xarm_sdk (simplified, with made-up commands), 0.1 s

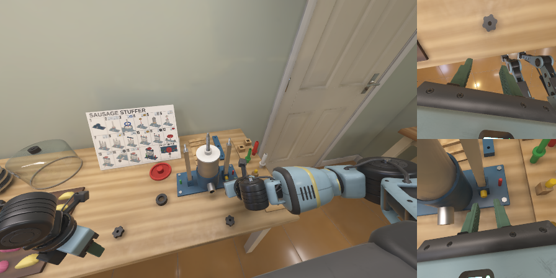R 493 -187 837, 69 0 -73, 7 -100 6, 28. L 347 290 875, -1 0 -100, -39 -92 0, 54. Base. Head -12 40. Camera 178 -18 1362, 75 -16 -64, -21 -98 0
right.set_servo_cartesian([493.3, -186.7, 837.2, 174.9, -43.1, 7.3])
right.set_gripper_position(218)
left.set_servo_cartesian([346.7, 289.8, 874.8, 180.0, 0.5, -23.1])
left.set_gripper_position(420)
base.move(0.0, 0.0, 0.0)
head.move(-11.9, 39.9)

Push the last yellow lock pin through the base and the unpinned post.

right.set_servo_cartesian([493.6, -197.8, 840.7, 166.4, -37.1, 20.8])
right.set_gripper_position(279)
left.set_servo_cartesian([346.9, 289.8, 874.7, 180.0, 0.5, -23.1])
base.move(0.1, 0.0, 0.0)
head.move(-12.0, 39.9)
